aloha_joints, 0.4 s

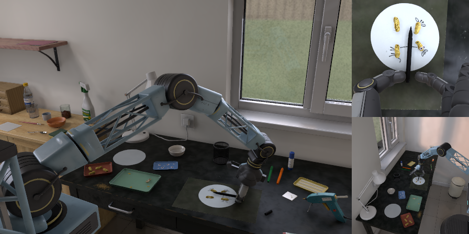R joints 25 68 -12 67 30 60 -58, 777 -348 7, -1 30 -95, 99 15 4, 20, tips 0 -23 158, 30 123 158, 0 21 160, -30 125 157. Torso joints 512. Camera -378 -690 865, 81 45 -37, 48 -88 -3
[0.429, 1.179, -0.208, 1.165, 0.528, 1.043, -1.010, 0.13, 0.000, -0.023, 0.158, 0.030, 0.123, 0.158, 0.000, 0.021, 0.160, -0.030, 0.125, 0.157, 0.512]

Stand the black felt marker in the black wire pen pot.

[0.430, 1.179, -0.207, 1.166, 0.528, 1.043, -1.011, 0.07, 0.000, -0.018, 0.158, 0.030, 0.124, 0.157, 0.000, 0.016, 0.160, -0.030, 0.125, 0.157, 0.512]
